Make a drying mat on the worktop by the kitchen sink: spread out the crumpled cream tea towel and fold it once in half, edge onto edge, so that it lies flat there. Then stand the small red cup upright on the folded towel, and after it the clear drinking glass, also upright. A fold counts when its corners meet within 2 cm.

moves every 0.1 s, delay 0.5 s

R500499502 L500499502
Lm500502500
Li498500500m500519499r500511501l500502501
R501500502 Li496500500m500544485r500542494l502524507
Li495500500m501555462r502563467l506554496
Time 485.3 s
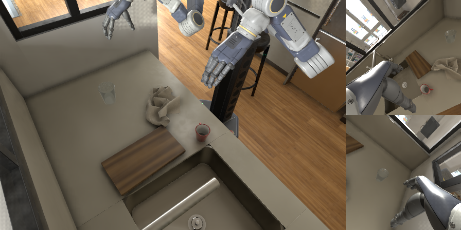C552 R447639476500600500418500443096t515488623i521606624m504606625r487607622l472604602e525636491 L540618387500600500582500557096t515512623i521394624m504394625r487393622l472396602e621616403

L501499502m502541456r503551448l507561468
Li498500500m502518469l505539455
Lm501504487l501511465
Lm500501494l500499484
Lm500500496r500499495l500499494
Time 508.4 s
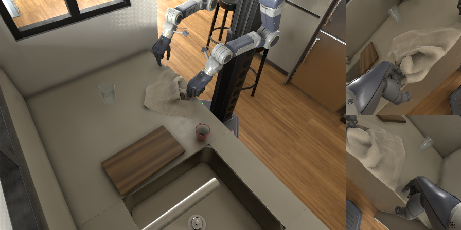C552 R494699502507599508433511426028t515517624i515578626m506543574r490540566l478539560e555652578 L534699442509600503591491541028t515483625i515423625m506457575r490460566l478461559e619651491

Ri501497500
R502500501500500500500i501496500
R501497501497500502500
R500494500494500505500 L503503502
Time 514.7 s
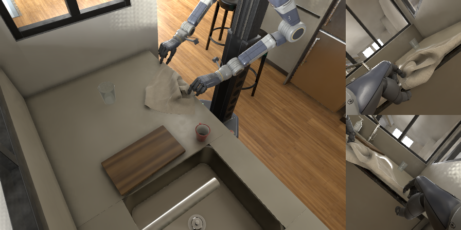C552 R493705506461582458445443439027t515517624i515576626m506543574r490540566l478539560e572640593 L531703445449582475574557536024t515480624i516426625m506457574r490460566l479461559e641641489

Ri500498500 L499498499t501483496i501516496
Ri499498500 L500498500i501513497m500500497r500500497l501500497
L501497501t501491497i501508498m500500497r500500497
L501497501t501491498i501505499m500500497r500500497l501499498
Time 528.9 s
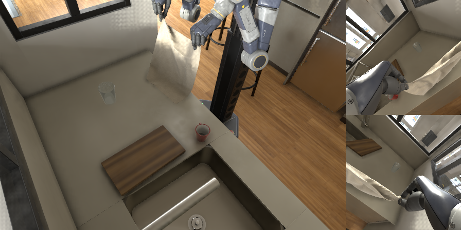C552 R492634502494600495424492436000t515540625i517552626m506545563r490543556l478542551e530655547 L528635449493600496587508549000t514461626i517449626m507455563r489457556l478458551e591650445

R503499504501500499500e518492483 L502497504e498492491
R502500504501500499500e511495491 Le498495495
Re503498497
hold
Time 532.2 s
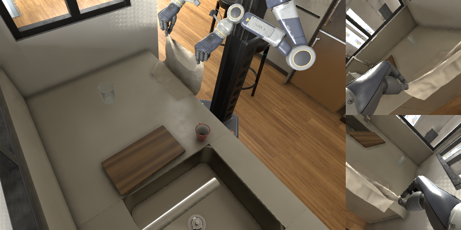C552 R498665506490599493424488436000t515540625i517552626m506545563r490543556l478542551e530644601 L535665453489599493586513549000t514461626i517449626m507455563r489457556l478458551e629631427

L498502499e464479477
Le488494494
hold
hold
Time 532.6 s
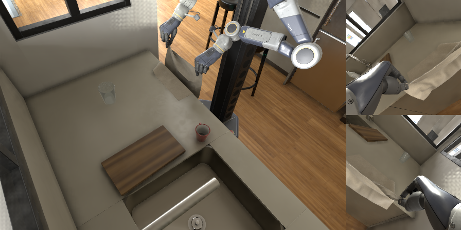C552 R498680507487599490425484436000t515540625i517552626m506545563r490543556l478542551e530639608 L535680453486599491586517548000t514461626i517449626m507455563r489457556l478458551e621621415

hold
hold
hold
hold
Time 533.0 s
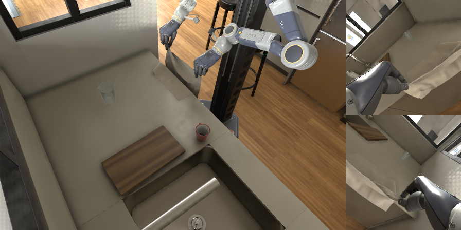C552 R498680507487599489425483436000t515540625i517552626m506545563r490543556l478542551e530639609 L534680453485599491586517548000t514461626i517449626m507455563r489457556l478458551e611616409

hold
hold
hold
hold
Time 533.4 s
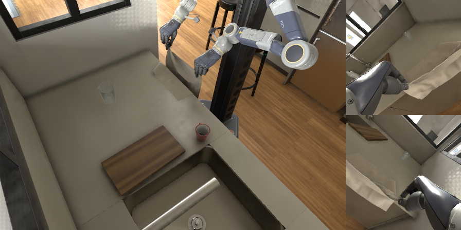C552 R498680507487599489425483436000t515540625i517552626m506545563r490543556l478542551e530639609 L535680453485599491586517548000t514461626i517449626m507455563r489457556l478458551e611616409

hold
hold
hold
hold
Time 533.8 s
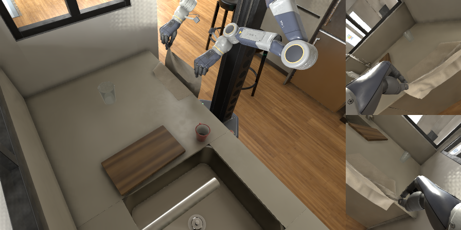C552 R498680507487599489425483436000t515540625i517552626m506545563r490543556l478542551e530639609 L535680453485599491586517548000t514461626i517449626m507455563r489457556l478458551e611616409

hold
hold
hold
hold
hold
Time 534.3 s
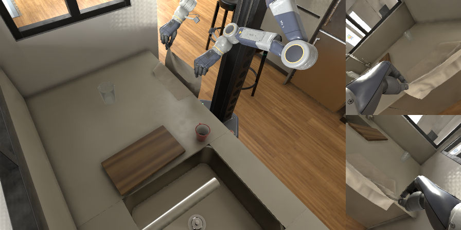C552 R498680507487599489425483436000t515540625i517552626m506545563r490543556l478542551e530639609 L534680453485599491586517548000t514461626i517449626m507455563r489457556l478458551e611616409

R501504501e499503500 L501504500e500504500
R501511501e499510500 L501510501e500510500
R501517501e500517500 L501516501e499517500
R500521500e501521500 L500522501e499521500
R500526500e501521500 L500526500e500523501
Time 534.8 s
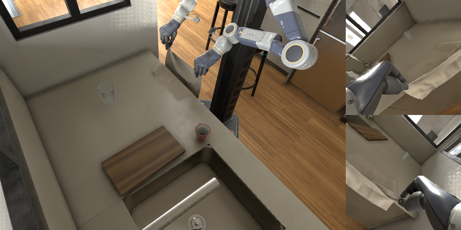C552 R498680507487599489425483436000t515540625i517552626m506545563r490543556l478542551e530639609 L535680453485599491586517548000t514461626i517449626m507455563r489457556l478458551e611616409

R501524501e500520500 L501524501e500522501
R501520502e500520500 L501520501e500521500
R501518501e500521500 L501518501e500520500
R501520501e500521500 L501520501e500521500
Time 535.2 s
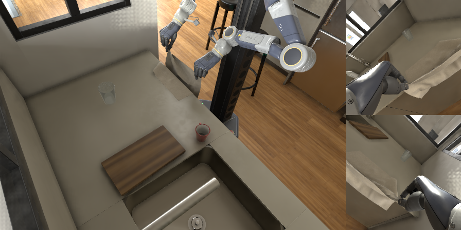C552 R498686507487599489425483436000t515540625i517552626m506545563r490543556l478542551e530645609 L535686453485599491586517548000t514461626i517449626m507455563r489457556l478458551e611622409

R501520501e500521500 L501520500e500521500
R500521501e500521500 L501520500e500521500
R500521500e500521500 L501520500e500521500
R501520500e500521500 L501520501e500521500
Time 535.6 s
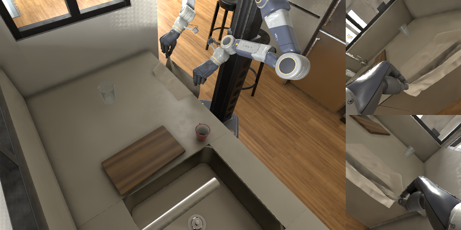C552 R498696507487599489425483436000t515540625i517552626m506545563r490543556l478542551e530654609 L534696453485599491586517548000t514461626i517449626m507455563r489457556l478458551e611632409

R501519501e500521500 L501519501e500521500
R501515501e500521500 L501516501e500520499
R501509501e499516500 L501510501e500514499
L500503501e499506499
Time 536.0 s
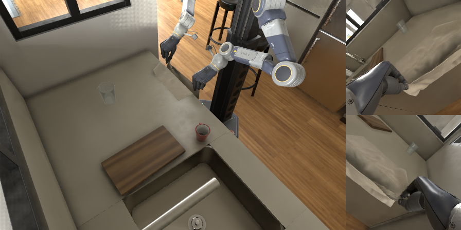C552 R497706507487599489425483436000t515540625i517552626m506545563r490543556l478542551e530664609 L535705453485599491586517548000t514461626i517449626m507455563r489457556l478458551e611641409

Le499500500
hold
hold
hold
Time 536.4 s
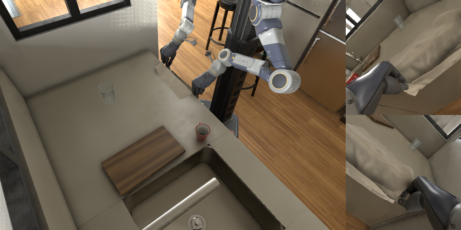C552 R498714507487599489425483436000t515540625i517552626m506545563r490543556l478542551e530672609 L535713453485599491586517548000t514461626i517449626m507455563r489457556l478458551e612649409

hold
L501499500
R501495501e500495500 L501494501e500495500
R501487501e500488500 L501487501e500488500
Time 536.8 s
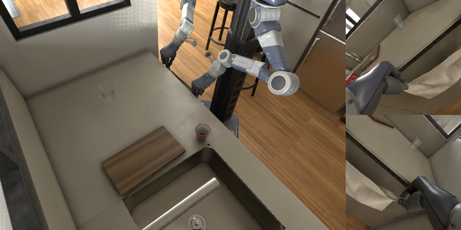C552 R498714507487599489425483436000t515540625i517552626m506545563r490543556l478542551e530672609 L534714453485599491586517548000t514461626i517449626m507455563r489457556l478458551e611649409

R500481501e500482500 L501481501e500482500
R500476501e501480499 L501476500e500479500
R501475500e501480499 L500474500e500478500
R501476500e500480499 L501476500e500479500
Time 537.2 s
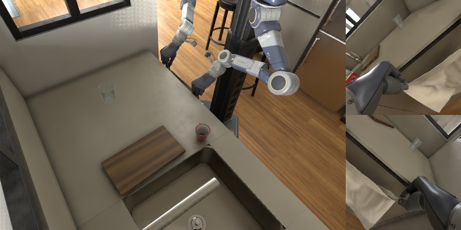C552 R498713507487599489425483436000t515540625i517552626m506545563r490543556l478542551e530671609 L535712453485599491586517548000t514461626i517449626m507455563r489457556l478458551e611648409

R501479501e500480500 L501479501e500480500
R500482501e500480500 L501482501e499481500
R500481501e500480500 L500481501e499481500
R501480501e500480500 L500480501e500481500
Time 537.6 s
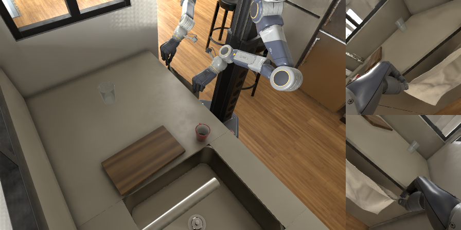C552 R498704507487599489425483436000t515540625i517552626m506545563r490543556l478542551e530663608 L535704453485599491586517548000t514461626i517449626m507455563r489457556l478458551e612640409

R501480501e500480500 L501480501e500480500
R501480501e500480500 L501480501e500480500
R501480501e500480500 L501480500e500480500
R501483500e500480500 L501483500e500481501
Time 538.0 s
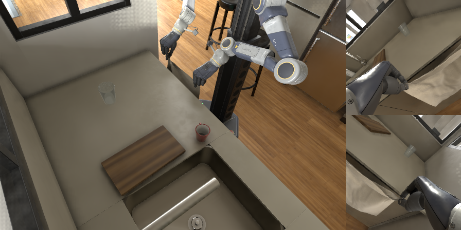C552 R498695507487599489425483436000t515540625i517552626m506545563r490543556l478542551e530654608 L535695453485599491586517548000t514461626i517449626m507455563r489457556l478458551e611631409

R500489500e500482500 L501489501e499485501
Le499493501
hold
hold
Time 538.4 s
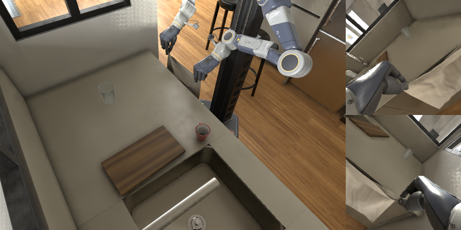C552 R498686507487599489425483436000t515540625i517552626m506545563r490543556l478542551e530645609 L534686453485599491586517548000t514461626i517449626m507455563r489457556l478458551e612622409

hold
hold
hold
hold
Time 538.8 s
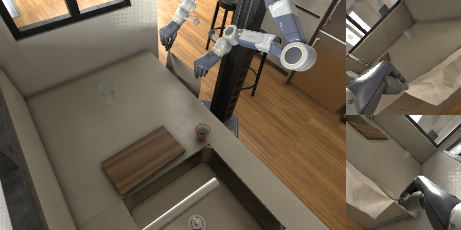C552 R497683507487599489425483436000t515540625i517552626m506545563r490543556l478542551e530641608 L535682453486599491586517548000t514461626i517449626m507455563r489457556l478458551e611618409

R496502498 L496502496
R489506493 L489506491
R479511487500499500500 L480511485500500501500
R471514482 L473515479
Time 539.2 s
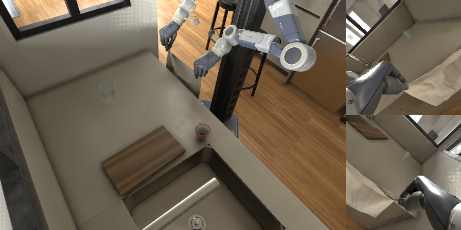C552 R497683507487599489425483436000t515540625i517552626m506545563r490543556l478542551e530641608 L535682453485599491586517548000t514461626i517449626m507455563r489457556l478458551e611618409

R465515478e498518471 L468515475e484500497
R463513476 L465514473e480499497
R462510475 L464510473e479498497
R463506476499499501500 L465506475500499500500e478497497
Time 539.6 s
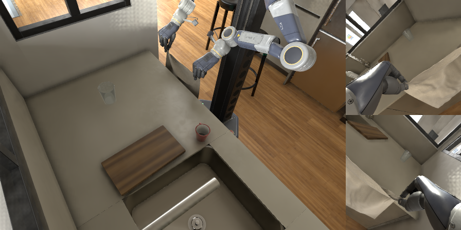C552 R494684505487599489425483436000t515540625i517552626m506545563r490543556l478542551e530644604 L531684450485599491586517548000t514461626i517449626m507455563r489457556l478458551e610618409

R468503479 L469503478e479496497
R472502481500500501500 L473502480e481496498
R473504482500501500500e539507419 L473501481e480495498
R472505481e531497412 L471502479e477494499
